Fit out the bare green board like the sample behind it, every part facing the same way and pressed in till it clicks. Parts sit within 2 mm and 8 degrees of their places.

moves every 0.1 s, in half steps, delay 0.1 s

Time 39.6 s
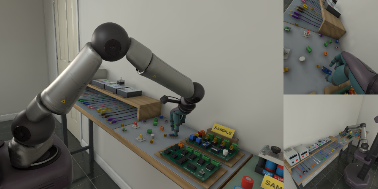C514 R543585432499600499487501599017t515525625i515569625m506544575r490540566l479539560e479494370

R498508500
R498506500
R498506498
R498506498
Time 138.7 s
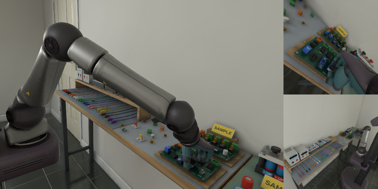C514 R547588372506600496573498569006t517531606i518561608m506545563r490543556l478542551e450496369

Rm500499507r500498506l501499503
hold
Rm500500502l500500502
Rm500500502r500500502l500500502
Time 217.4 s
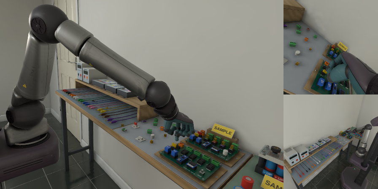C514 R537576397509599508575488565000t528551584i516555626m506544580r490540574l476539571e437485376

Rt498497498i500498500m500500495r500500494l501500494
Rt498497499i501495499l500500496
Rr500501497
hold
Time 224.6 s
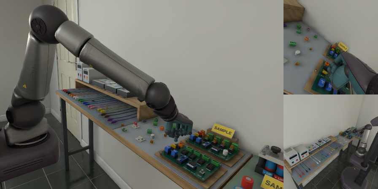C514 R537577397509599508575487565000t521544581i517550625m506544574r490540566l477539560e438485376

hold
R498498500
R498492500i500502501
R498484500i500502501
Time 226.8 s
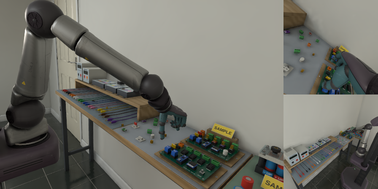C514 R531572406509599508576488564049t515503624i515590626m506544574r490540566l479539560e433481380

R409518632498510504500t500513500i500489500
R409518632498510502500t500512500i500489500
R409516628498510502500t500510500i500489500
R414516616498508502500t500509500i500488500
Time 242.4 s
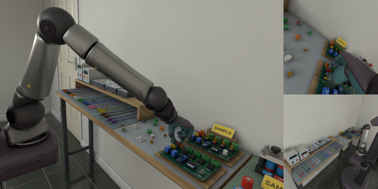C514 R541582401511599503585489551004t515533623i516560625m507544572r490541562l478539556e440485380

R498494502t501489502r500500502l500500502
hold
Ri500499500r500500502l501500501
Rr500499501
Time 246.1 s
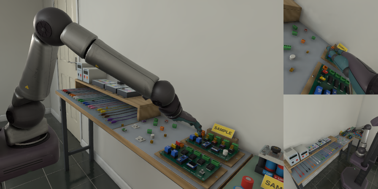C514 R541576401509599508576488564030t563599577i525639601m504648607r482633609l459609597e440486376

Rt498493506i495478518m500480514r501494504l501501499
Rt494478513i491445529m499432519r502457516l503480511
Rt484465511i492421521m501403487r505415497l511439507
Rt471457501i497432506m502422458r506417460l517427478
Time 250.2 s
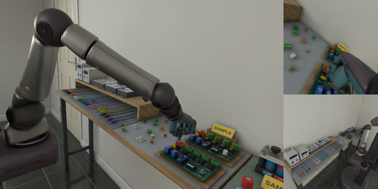C514 R541577400509599508575488565000t521544581i518548625m506543574r490540566l478539560e441487376

R498504500
R498504500
R498504500
R498506500
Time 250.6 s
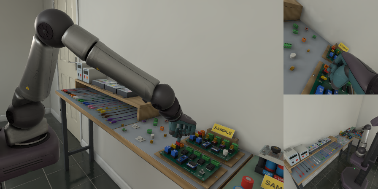C514 R541578401509599508575488565000t521544581i518548625m506543574r490540566l478539560e441487375

R496506500i500499500
R496506500
R496508500i499500500
R496510500
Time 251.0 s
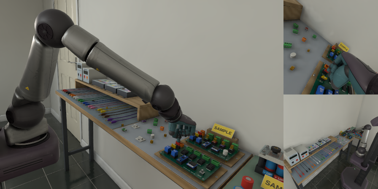C514 R541579401509599508575487565000t521544581i518546624m506543574r490540566l478539560e441487375

R496510500i499502501
R496512500i499503501
Ri499504501
hold
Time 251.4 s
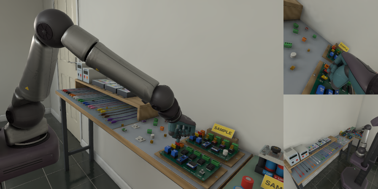C514 R541579400509599508575487565000t521544581i518545624m506543574r490540566l478539560e441487375

hold
Ri499504501
hold
Ri499505502
hold
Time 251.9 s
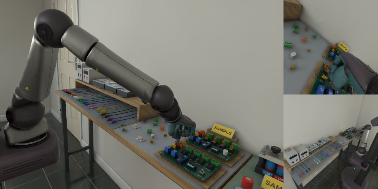C514 R541579400509599508575487565000t521543581i518544623m506543574r490540566l478539560e441487375

Ri499506502
Ri498507502
Ri498508502
hold
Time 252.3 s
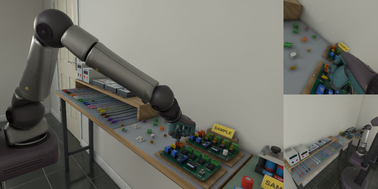C514 R541579400509599508575487565000t521544581i518545624m506543574r490540566l478539560e441487375

hold
hold
Ri498508502
Ri498509503
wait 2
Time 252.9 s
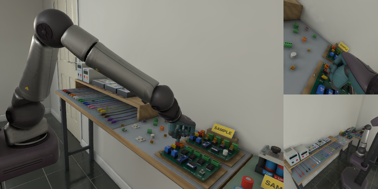C514 R541579400509599508575487565000t521544581i517546624m506543574r490540566l478539560e441487375

Ri498508502
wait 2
Ri499504501
R498512502
Ri499503501
R498516502
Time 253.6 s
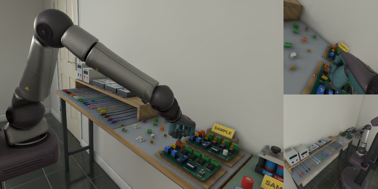C514 R541579401510599509575487565000t521544581i517550625m506543574r490540566l478539560e441487375

R498520500i499502500
R496526500
R496530500i499504501
R494530499i499502501
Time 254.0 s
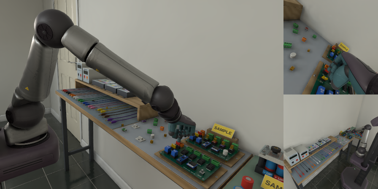C514 R541579401510599509575487565000t521544581i517550625m506543574r490540566l478539560e442488375

hold
Ri499501501
hold
R496524498500500504500i499503501
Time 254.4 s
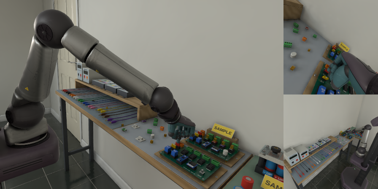C514 R541580401510599509575487565000t521544581i517547624m506543574r490540566l478539560e442488374

hold
hold
Ri499505501
hold
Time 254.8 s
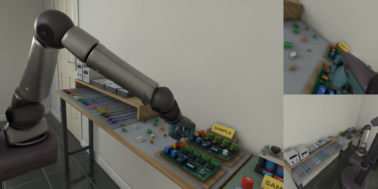C514 R541580401509599509575487565000t521544581i517546624m506543574r490540566l478539560e442488374

R496522500i499506502
R496516500i499506502
R498510500498500500500
R500502502i499507502
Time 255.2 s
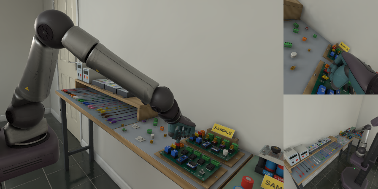C514 R541580401509599509575487565000t521544581i517546624m506543574r490540566l478539560e442488375

R500492502
R502488502i499506502
R502486502
R502484502i499502500
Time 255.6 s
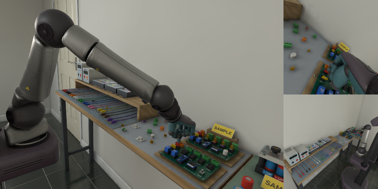C514 R541579401509599508575488565000t521544581i517552626m506543574r490540566l478539560e441487375

R500482502i500497499
R498486500i501496499
hold
hold
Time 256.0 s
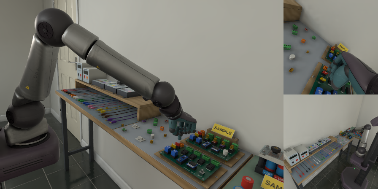C514 R541577401509599508575488565000t521544581i517550625m506543574r490540566l478539560e441487376

R498498500
Ri500499500
hold
R498488500
R498478500
R498474500
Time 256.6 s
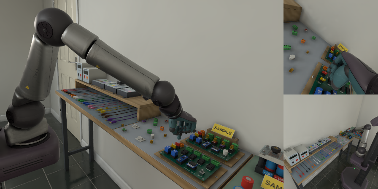C514 R541576401509599508575488565000t521544581i517548624m506543574r490540566l478539560e441486376

R498480500
hold
hold
hold
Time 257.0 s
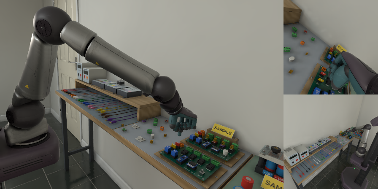C514 R541573401509599508575488565000t521544581i517548624m506543574r490540566l478539560e439485377

Ri500501500
Rt500501508i499509503
Rt498492529i497528505
Rt495468542i497545502
Rt495449532i499545496l501500500
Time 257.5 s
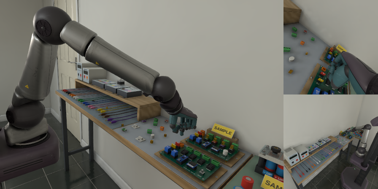C514 R541573401509599508575488565000t520541601i515567629m506543574r490540566l478539560e439485377

Rt496454513i500531495
Rt499473500
Rt499489498
hold
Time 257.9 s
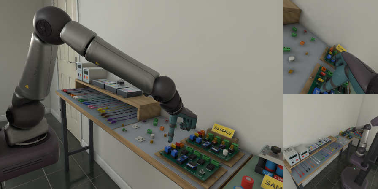C514 R541573401509599508575488565068t515490624i515603624m506543574r490540566l478539560e439485377

hold
R495486510500510500500t500508501i500492501
R492474521502520502500t500515501i500488501
R486480545502538504500t500515501i500489500
R482496563499554506500t500512500i500494499
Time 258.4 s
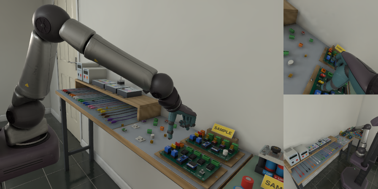C514 R541570403509599508580488559054t515499624i515593627m506543574r490540566l478539560e438484380

R479510570499562506500t500513500i500491499
R479512568500562504500t500514500i500489500
R482512565500558504500t500512500i500489500e476486600
R484510561500556504500t500510500i500488500e480494601
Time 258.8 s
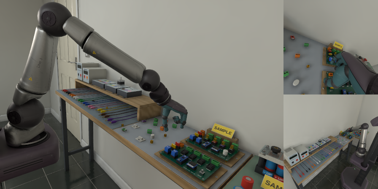C514 R538572415507600505596492527032t515515624i515581625m506543574r490540566l478539560e433479395

R484510561500554504500t500508500i500488500e482500605
R484512561500554502500t500508500i500489500e481506611
R482512563500556502500t501504499i501493499r500500499l500500499e481514609
R482512565500560502500t500501500i500497500r500500499e483522609
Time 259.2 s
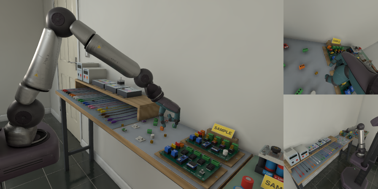C514 R535574425506600502600494495015t515525624i515568626m506543574r490540566l478539560e429478413

R481512567498564502500t501505499i501493499
R481512567498564502500t501516496i502483495m500500497r500500498l501500498
R484512565498558502500t500503499i500497499m501500500r500500501l501500500
R485512555498550502500t499496501i498507501m500500501
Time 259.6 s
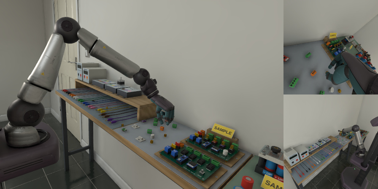C514 R532577437505600499591496458000t516535622i517555623m506543572r490540564l479539558e426483432

R488514543498542500500i498511503
R491516531500530500500l500500501
R494516520500518500500
R497514508
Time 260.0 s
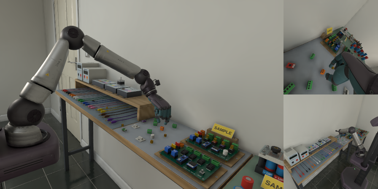C514 R530579445504600498579495438011t515528624i515565625m506543574r490540566l479539560e426489444

hold
hold
hold
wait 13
R502510500
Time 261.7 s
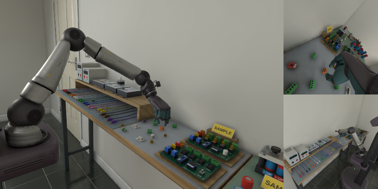C514 R530581445504600497577495437011t515528624i515565625m506543574r490540566l479539560e427491446

R506520505
R506526505
R504524502
R500518500
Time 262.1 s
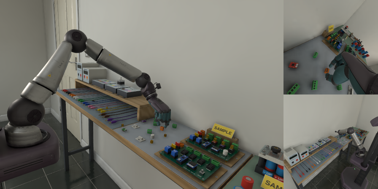C514 R531584446504600497577496437011t515528624i515565625m506543574r490540566l479539560e428492448

R500514498
hold
hold
hold
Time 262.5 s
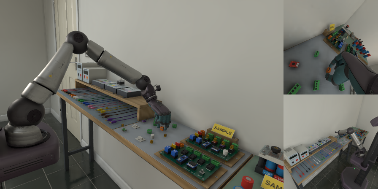C514 R531587446504600497577496437011t515528624i515565625m506543574r490540566l479539560e429494449

Rt500504500i500495500
hold
Rt500504500i500495500
Rt500503500i501495500
Rt500499500i500498500
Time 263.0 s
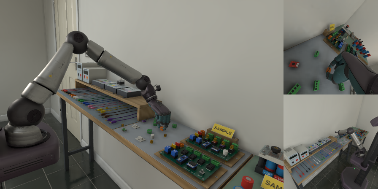C514 R531587446504600497577495437006t515532624i515561626m506543574r490540566l479539560e429494449

Rt501509497i502490496m500500499r500500499l500500499
Rt502520493i503481492m500500497r500500497l500500497
Rt503528489i505475488l501500497
Rm500500497r500500497
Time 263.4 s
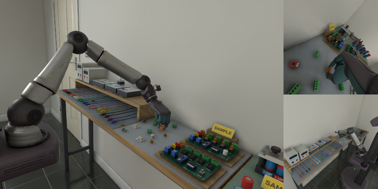C514 R531587446504600497577495437003t515533624i516558625m506544572r490540564l479539558e429494449

Rm500500497r500500497l501501497
Rm500500497r500500497
Rm500500497r500500497l500500498
Rt504526489m500500497r500500497l500500498
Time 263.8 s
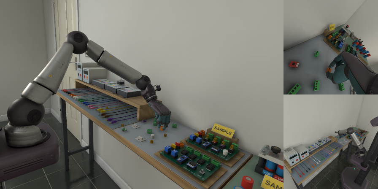C514 R531587446504600497577495437003t515533624i516558625m506544569r490540561l479540555e429494449

hold
R501488490m500500497r500501498l500501498
R507470475500502500500
R518460443500508500500m500500497r499501498
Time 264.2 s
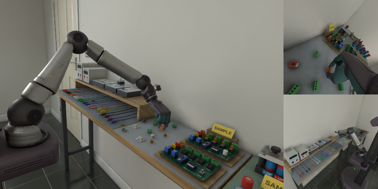C514 R531586446504600497577495437003t515533624i516558625m506544565r491540558l479540552e429493449

R531462407500514500500
R542470380500516500500m500501498r500501499l500501499
R545476368500518500500
R542480374500516500500
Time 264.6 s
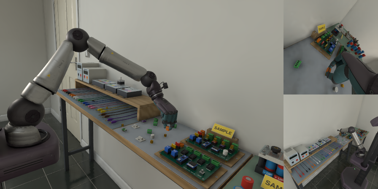C514 R537580429503600497572495431003t515534624i516558625m506545563r490541557l478541551e432491443

R537482387500514500500r499502499
R531490407500512500500
R525498424500510500500
R517508445500508500500
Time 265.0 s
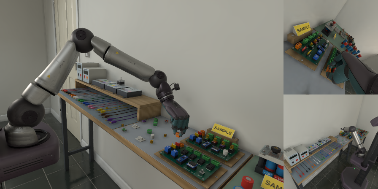C514 R543577410503600497566496425003t515534624i516558625m506545562r490543556l478542551e439491437

R509512469
R503512486
hold
hold
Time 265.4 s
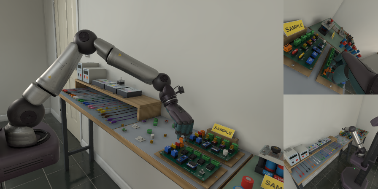C514 R545579405503600497564496423003t515534624i516558625m506545562r490543556l478542551e443493435

hold
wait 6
R498500500500504500500
R498502500500506500500
R498504500
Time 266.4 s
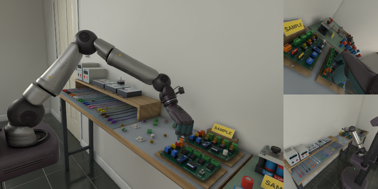C514 R545580405503600497563496422003t515534624i516558625m506545562r490543556l478542551e443493436

R498504498
hold
R498504498
hold
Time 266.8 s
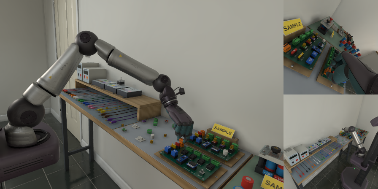C514 R545580405503600497562496422003t515534624i516558625m506545562r490543556l478542551e444494436

R498504500
R498504500500500502500
hold
hold
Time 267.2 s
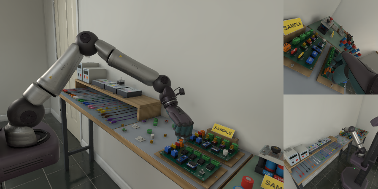C514 R545581405502600497562496422003t515534624i516558625m506545562r490543556l478542551e444494436

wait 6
R498504498
R500508498498502500500
R498508500
R498508500
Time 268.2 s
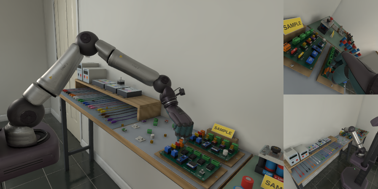C514 R545581405502600496562496421003t515534624i516558625m506545562r490543556l478542551e444495437

hold
R498508500500500502500
hold
R498508498
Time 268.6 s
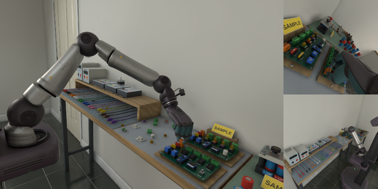C514 R545581405502600496561495421003t515534623i516558625m506545562r490543556l478542551e444495437

hold
R498510500
R498516500
R498522500
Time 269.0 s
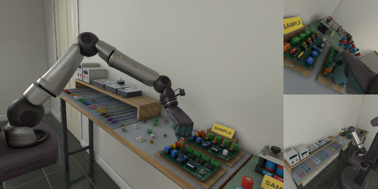C514 R545581405501600496561496421003t515534623i516558625m506545562r490543556l478542551e445495437

R496526500
R496528500
R496522500500500502500
R496522500
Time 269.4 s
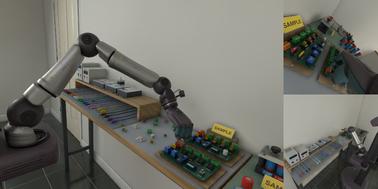C514 R545583405502600496561495421003t515534623i516559625m506545562r490543556l478542551e445496438

R496522500
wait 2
R498508498
R498498498500500500500t502519493i504480492
R500496498t500506498i501493498
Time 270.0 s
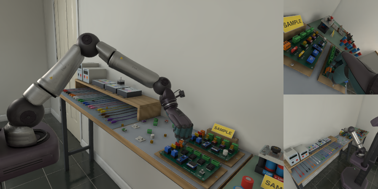C514 R545583405501600495561495421003t515534623i516559625m506545562r490543556l478542551e445496438

Rt500499500i499501500
Rt500498500i498503500
R498500498
hold
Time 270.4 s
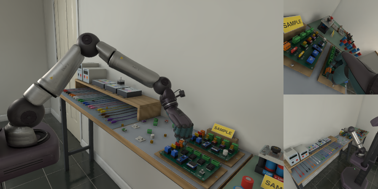C514 R545583405502600495561495421007t515531624i516561625m506545562r490543556l478542551e445496438

hold
hold
R498470504
R495446510500496500500
R494438522502478500500
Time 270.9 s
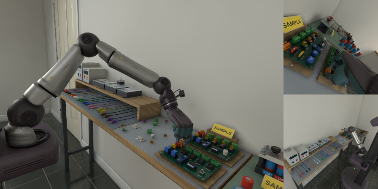C514 R545582405502600495561495421007t515531623i516562625m506545562r490543556l478542551e444495437

R489454529502458502500t500499500m500499503r500498502l500499502
R488472537502442502500i500501500m500499504r500499504l500499503
R486484541502434502500t500499501m500499508r501497504l501498506
R486492545502430500500t500499501r500499505
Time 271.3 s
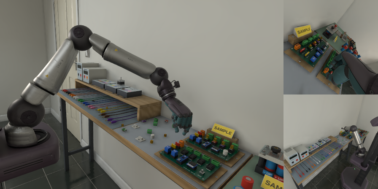C514 R544573410502600496576496435008t515531623i516563625m506544565r490542558l478541553e438488432

R485496547502430500500i500501500r500500504l500500503
R485498549502430500500i499501500m500500502r500500504l500500502
R485498551502430500500m500500502r500500502l500500502
R485498551502428500500m500500502r500500502
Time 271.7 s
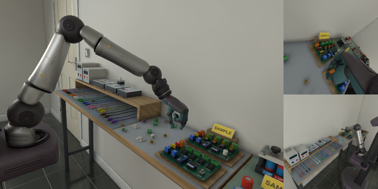C514 R541572418502600498596498472009t515530624i516564625m506544571r490541563l478540558e434482421

R483498549502428502500m500500502r500500502
R483498549502430500500m500500502l501499501
R485498549502430500500
R485498551504430498500
